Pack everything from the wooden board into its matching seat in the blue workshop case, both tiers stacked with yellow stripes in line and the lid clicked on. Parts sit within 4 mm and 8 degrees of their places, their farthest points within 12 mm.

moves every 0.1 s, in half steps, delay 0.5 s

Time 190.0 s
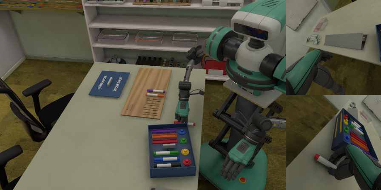C539 R543797543499600500480500402013t515533624i524561626m506561625r490541565l479539559e571747648 L578741420500600499578500562096t515512623i521394624m504394625r487393622l472396602e680708443

R500498500
R500484500r500500497l500500498
R500464498
R497436496498496500500i499494498r500501497l500501498e486490503
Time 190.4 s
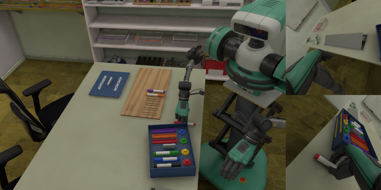C539 R543797543499600500480500402012t515534624i524560625m507561625r490540562l479540556e571747648 L578741420500600499578500562096t515512623i521394624m504394625r487393622l472396602e680708443

R495416495494494501500
R484404483492492502500
R473408465492490502500r499501499l500501499
R456432439490488502500
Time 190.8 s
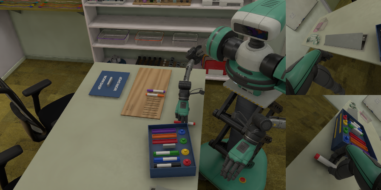C539 R543793543499600500480500402012t515534624i524560625m506561625r490540559l479540553e570746648 L578741420500600499578500562096t515512623i521394624m504394625r487393622l472396602e680708443

R442462422490488500500
R434486413490490500500t501514496r500502499
R434496411490490500500
R435502409488490502500
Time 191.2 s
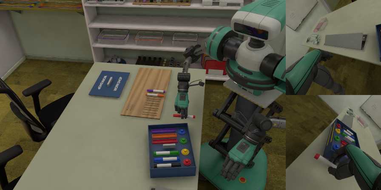C539 R540775539498600495485495401012t515534624i524560625m506561625r490541557l478541552e563744646 L578741420500600499578500562096t515512623i521394624m504394625r487393622l472396602e680708443

R435502409488488502500
R436508413490490502500
R442514422490492500500
R459526445492494500500
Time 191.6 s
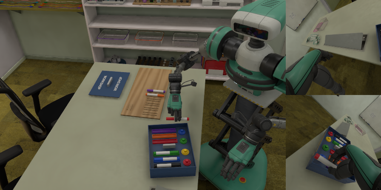C539 R528770522499599489493489401012t515534624i524560625m506561625r490543556l478541551e552749629 L577741420500600499578500562096t515512623i521394624m504394625r487393622l472396602e680708443

R478530470494496501500
R492524489
hold
hold
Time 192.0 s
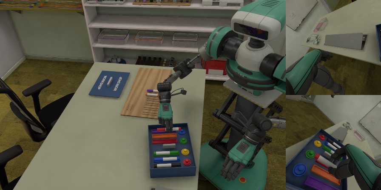C539 R514771504500598482501482402012t515534624i524560625m506561625r490543556l478541551e546750610 L578741420500600499578500562096t515512623i521394624m504394625r487393622l472396602e680708443

hold
R498516500
R498530502500502500500
R498534502
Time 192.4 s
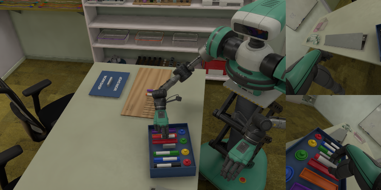C539 R511775500500598479503479402012t515534624i524560625m506561625r490543556l478541551e546751606 L578741420500600499578500562096t515512623i521394624m504394625r487393622l472396602e680708443

R500526502t501510497i499495499m500495498
Rt500503499i500498499m500498499
Rt500499500i500501500m500501500
Rt500499500
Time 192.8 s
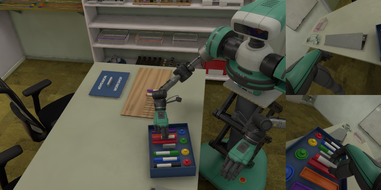C539 R511779500500598479502479402012t515534624i524560625m506561625r490543556l478541551e547752606 L578741420500600499578500562096t515512623i521394624m504394625r487393622l472396602e680708443

R500498500t500499500i500502500m500502500
Rt500498500i500503500m500503500
Rt500496500i500503500r500499501l500499501
Rr500499502l500499504
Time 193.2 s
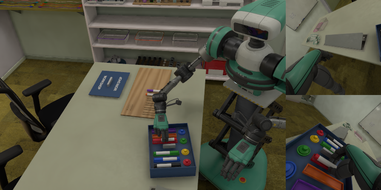C539 R511782500499598479502479402014t515533624i524561625m507561625r490543556l478541551e548752606 L578741420500600499578500562096t515512623i521394624m504394625r487393622l472396602e680708443

Rm500501500r500498506l500499503
R500496500t500498500i500502500m500502500r500499504l501499506
R500478500t501496500i500504500m500504500r500498506
R499458504r500499505l501499504
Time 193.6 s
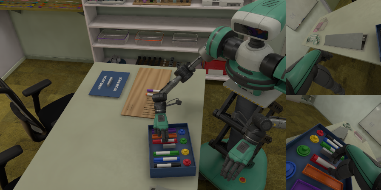C539 R511782500499598479502479402019t514530625i524564625m506564625r490543556l478541551e548752606 L578741420500600499578500562096t515512623i521394624m504394625r487393622l472396602e680708443

R498444521r500499503e492492514
R496444544r500500502
R493464577502502500500
R489486602504506499500
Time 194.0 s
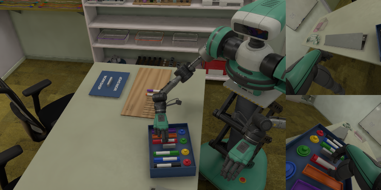C539 R511780500499598479502479402025t515527624i524566625m507567625r490541562l478539557e548752606 L578741420500600499578500562096t515512623i521394624m504394625r487393622l472396602e680708443

R490498616506508499500
R488500618508506498500
R488500616508506498500
R488502616508506498500
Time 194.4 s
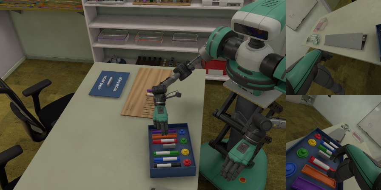C539 R510770509499598480501480402029t515525624i524569625m507569625r490540565l479539559e547750613 L578741420500600499578500562096t515512623i521394624m504394625r487393622l472396602e680708443

R490502616508506498500e537464585
R488500616508508498500e543468575
R488500618508508498500e551476563
R488500618508506498500e555486552
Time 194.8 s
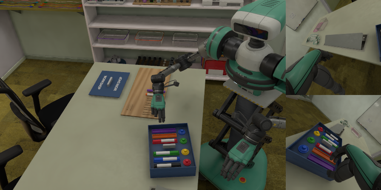C539 R508770533498599484496484401029t515525624i524569625m507569625r490540566l479539559e551745634 L578741420500600499578500562096t515512623i521394624m504394625r487393622l472396602e680708443

R490502618508506498500
R488502618508508498500
R488502618508508498500
R488502618510508498500
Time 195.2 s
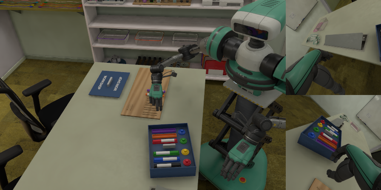C539 R506770557498599488491488401029t515525624i524569625m507569625r490540566l479539559e560738649 L578741420500600499578500562096t515512623i521394624m504394625r487393622l472396602e680708443

R488502618510506498500
R488506616508506498500
R490524604508506498500
R492542585508506498500
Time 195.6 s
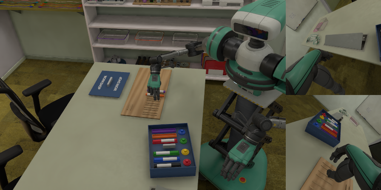C539 R504770584498600493486493401029t515525624i524569625m507569625r490540566l479539559e572738656 L578741420500600499578500562096t515512623i521394624m504394625r487393622l472396602e680708443

R496550552
R500546520502502500500
R501528504
R500510500
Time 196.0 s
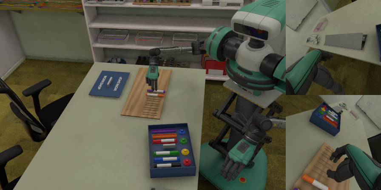C539 R502771603498600497482497402029t515525624i524569625m507569625r490540566l479539559e580739659 L578741420500600499578500562096t515512623i521394624m504394625r487393622l472396602e680708443

hold
hold
R500518500
R500538500
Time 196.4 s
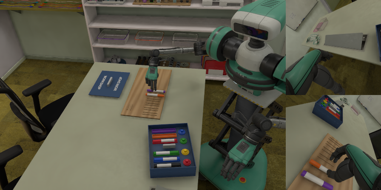C539 R501780610499600499480499402029t515525624i524569625m507569625r490540566l479539559e583740659 L578741420500600499578500562096t515512623i521394624m504394625r487393622l472396602e680708443

R500552500
R500554500t500503500i500498500m500497500
R500546502t500506500i500496500m500495500
R500532502m500495500
R500516500t500505500i500496500m500495500
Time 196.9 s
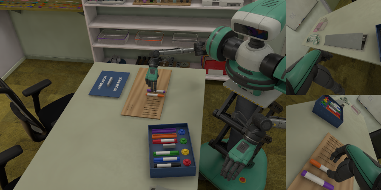C539 R501783610499600500480500402029t515525624i524569625m507569625r490540566l479539559e583741658 L578741420500600499578500562096t515512623i521394624m504394625r487393622l472396602e680708443

Rt500504500i500496500m500495500
Rt500504500i500496500m500495500
Rt499505500i500496500m500497500
Rt499500499i500496500m500500499
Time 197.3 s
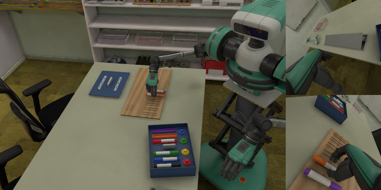C539 R501793610499600500480499402022t515528625i524566625m507565625r490540566l479539559e584743656 L578741420500600499578500562096t515512623i521394624m504394625r487393622l472396602e680708443

Rt500503499i499500500m500498499
Rt501508497i499498499m499495498
Rt501514496i499496498m499493497r500500497l500500498
Rt501517495i499494498m499492497l501500497
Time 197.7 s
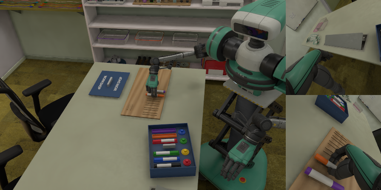C539 R501794610499600500480499402014t515532625i524561625m507561626r490540566l479539559e584743656 L578741420500600499578500562096t515512623i521394624m504394625r487393622l472396602e680708443

Rt501516495i499494498r500500497
R500496500r500500497l501501497
R500484500t502514496m500492497r500500497
R500466500l500500498
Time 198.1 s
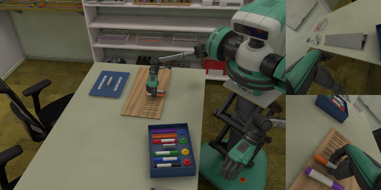C539 R501794610499600500480499402013t515533624i524561625m506560625r490540565l479539559e584743656 L578741420500600499578500562096t515512623i521394624m504394625r487393622l472396602e680708443

R499438496r500501497l500500498
R502418487500496498500e487476515
R504410467500494500500
R505418442500494500500t500515495r500501498l500501498
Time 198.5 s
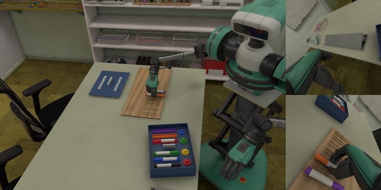C539 R501794610499600500480499402012t515534624i524561625m506560625r490540561l479540555e584743657 L578741420500600499578500562096t515512623i521394624m504394625r487393622l472396602e680708443

R506444417500494500500
R509472398500494498500
R511492390500494500500r499501499l500501499
R511498388500494500500
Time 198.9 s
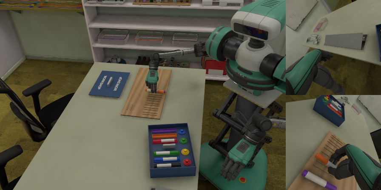C539 R502778607499600500482499402012t516534624i524561625m506560625r490541558l479540553e581739659 L578741420500600499578500562096t515512623i521394624m504394625r487393622l472396602e680708443

R513500387498492500500e438478484
R513500387498492500500
R513500387498494500500
R511500388498494500500
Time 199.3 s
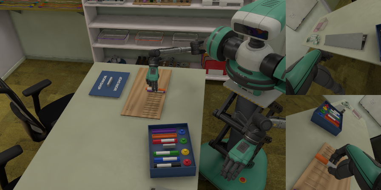C539 R503770591499600500486500401012t515534624i524560625m506560626r490542557l478541551e572737658 L578741420500600499578500562096t515512623i521394624m504394625r487393622l472396602e680708443

R511500388496494501500
R511500388496494501500e451536424
R512500386498494500500e460552408
R512498384498492500500
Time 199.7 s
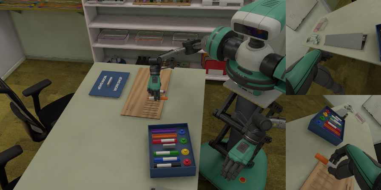C539 R506770568499600501491501400012t515534624i524560625m506560626r490542556l478542551e558732653 L578741420500600499578500562096t515512623i521394624m504394625r487393622l472396602e680708443

R512496386498492500500
R513500387498492500500
R514506393498494502500
R512512404498494502500
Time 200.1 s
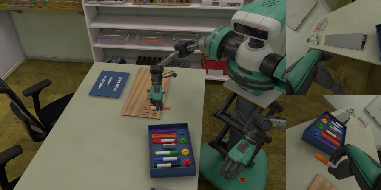C539 R508771545499600500495500400012t515534624i524560625m506560626r490542556l478542551e547737638 L578741420500600499578500562096t515512623i521394624m504394625r487393622l472396602e680708443

R507522433
R505526462
R501520485
hold
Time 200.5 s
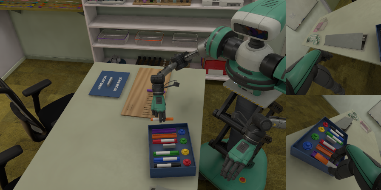C539 R510771519499600500501500400012t515534624i524560625m506560626r490542556l478542551e541743617 L578741420500600499578500562096t515512623i521394624m504394625r487393622l472396602e680708443

hold
hold
R502510502500496500500
R503522504500492500500
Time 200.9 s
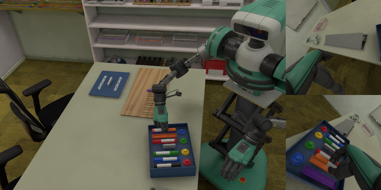C539 R511775509499600500503500400012t515534624i524560625m506560626r490542556l478542551e541746608 L578741420500600499578500562096t515512623i521394624m504394625r487393622l472396602e680708443

R501526504
R500522502
R500520500
R500518500t499511497i499495499m500494498r500501500
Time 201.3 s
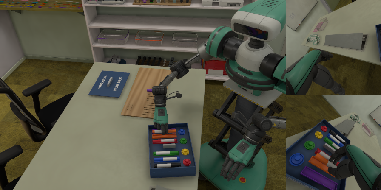C539 R511775509499600500503500400012t515534624i524560625m506560626r490542556l478542551e541746608 L578741420500600499578500562096t515512623i521394624m504394625r487393622l472396602e680708443

Rt500504499i500498499m500498499
Rt500499500i500501500m500501500r500499500
R500498500t500499500i500502500r500499500
Rt500499500i500502500m500502500
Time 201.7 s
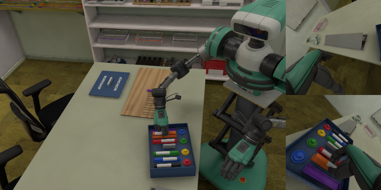C539 R511781510499600500506500400012t515534624i524560625m506560626r490542556l478542551e543747609 L578741420500600499578500562096t515512623i521394624m504394625r487393622l472396602e680708443

Rt500498500i500503500m500502500
Rt500496500i500503500m500504500r500500503l500499503
Rt500497500r500499504
Rr500497505l501498506
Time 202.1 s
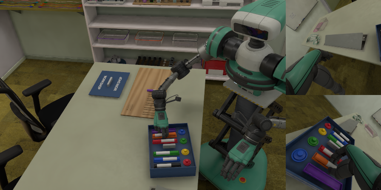C539 R511782510499600500506500400014t515532625i524561625m506561626r490542556l478542551e543747609 L578741420500600499578500562096t515512623i521394624m504394625r487393622l472396602e680708443

Rr500499506l500499504
R500496500t500498500i500502501m500502500l500500503
R500480500t500496500i500504501m500504500r500501503l500500502
R501464506i500503500r500500502
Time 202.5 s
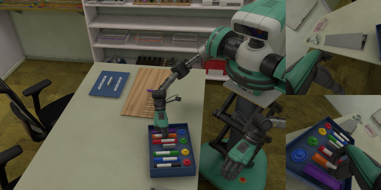C539 R511782510499600500506500400020t515529625i524565625m506564626r490542558l478541552e543747609 L578741420500600499578500562096t515512623i521394624m504394625r487393622l472396602e680708443

R498462533500502500500l501500501
R495472566500504500500r500500501l501500501
R492486593500506500500
R492494605500506498500
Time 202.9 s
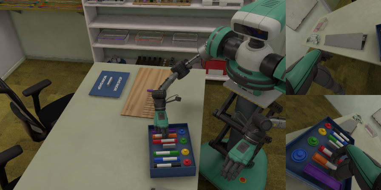C539 R511782509499600500506500400024t515528625i524566626m506566626r490540564l478540557e542747608 L578741420500600499578500562096t515512623i521394624m504394625r487393622l472396602e680708443

R491500610500506498500
R491500612502508500500
R491500612502508500500
R491500612502508500500e534442593
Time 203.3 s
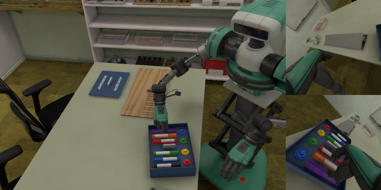C539 R510775521498600499503499400029t515525625i524569625m506569626r490540566l479540559e543744620 L578741420500600499578500562096t515512623i521394624m504394625r487393622l472396602e680708443

R493500609500508498500e543442583
R493500609500506498500e552460569
R491500610502506500500e566492554
R491502612502508500500e575520538
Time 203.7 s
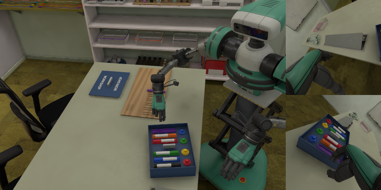C539 R509775541498600499499499400029t515525625i524569625m506569626r490540566l479539559e548735641 L578741420500600499578500562096t515512623i521394624m504394625r487393622l472396602e680708443

R491502612502508500500
R492502614502508500500
R492502616504508497500
R492502614502508498500
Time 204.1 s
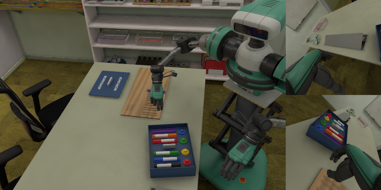C539 R507775566498600499494499400029t515525625i524569625m506569626r490540566l479539559e559728656 L578741420500600499578500562096t515512623i521394624m504394625r487393622l472396602e680708443

R494504613502508500500
R493504611502508500500
R494510607502508498500
R494518597502508498500
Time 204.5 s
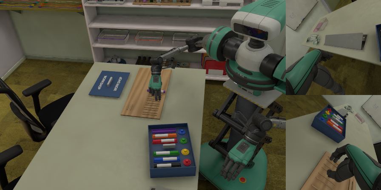C539 R506775586498600499489498401029t515525625i524569625m506569626r490540566l479539559e575733661 L578741420500600499578500562096t515512623i521394624m504394625r487393622l472396602e680708443

R497526568e517500503
R499530537502504500500
R501522514
hold
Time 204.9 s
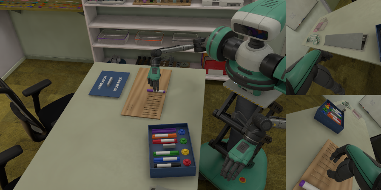C539 R504775611498600499483499401029t515525625i524569625m506569626r490540566l479539559e584735662 L578741420500600499578500562096t515512623i521394624m504394625r487393622l472396602e680708443

hold
hold
R500518500
R498538498
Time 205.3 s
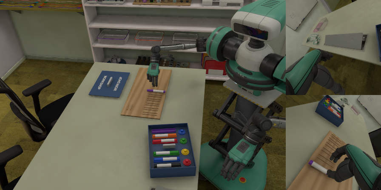C539 R504780621499600499480499402029t515525625i524569625m506569626r490540566l479539559e587735663 L578741420500600499578500562096t515512623i521394624m504394625r487393622l472396602e680708443

R500552498
R500556500t500504500i500497500m500496500
R500548500t500506500i500495500m500494500
R500532500t500506500m500494500
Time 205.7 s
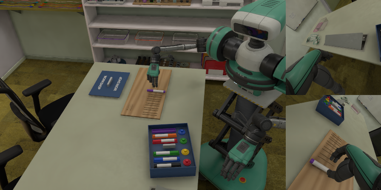C539 R504783621499600500480500402029t515525625i524569625m506569626r490540566l479539559e587736662 L578741420500600499578500562096t515512623i521394624m504394625r487393622l472396602e680708443

R502514500t500505500i500495500m500494500
Rt500505500i500495500m500494500
Rt500505500i500495500m500494500
R500500500t500500499i500495500m500499499
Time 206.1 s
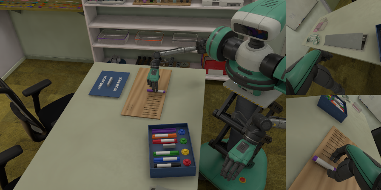C539 R503793621499600500480499402021t515529625i524565625m506565626r490540566l479539559e587738661 L578741420500600499578500562096t515512623i521394624m504394625r487393622l472396602e680708443

Rt500505498i500499499m500497498
Rt501511497i499497499m499495498r500500499l500500499
Rt502517495i499495498m499492497r500500497l500500497
Rt502517495i499493498
